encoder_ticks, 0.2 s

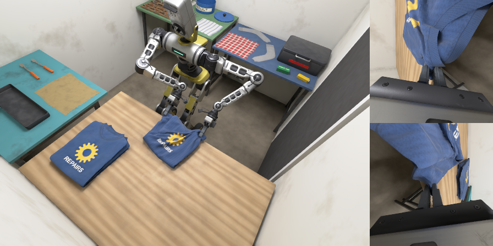R joints 81 -15 -112 97 28 -97 28, 402 133 807, 83 4 -56, 56 2 83, 7. L joints 92 105 -126 128 3 -28 -9, 397 414 806, 83 3 -56, -56 -3 -83, 11. Torso joints 315. Base. Camera 1059 663 1841, -52 -30 -80, -59 81 8
2971,1883,775,3153,2370,940,2366,7,3100,3238,614,3505,2077,1725,1943,11,315,0,0,2048

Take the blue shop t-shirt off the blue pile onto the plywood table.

2973,1884,778,3156,2372,938,2364,28,3095,3241,624,3507,2087,1726,1934,27,315,0,0,2048
